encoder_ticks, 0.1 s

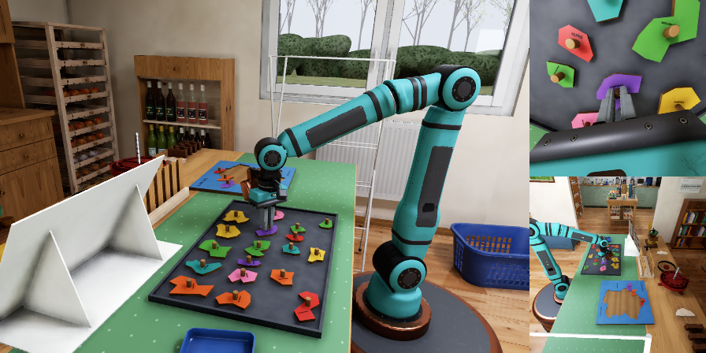R joints -18 -10 126 0 64 61, 497 144 32, 0 0 -100, 67 74 0, 10. Camera 349 1089 527, 16 -93 -33, -98 -18 4
1840,1936,3476,2048,2778,2737,10

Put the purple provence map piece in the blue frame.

1840,1936,3472,2048,2783,2737,0
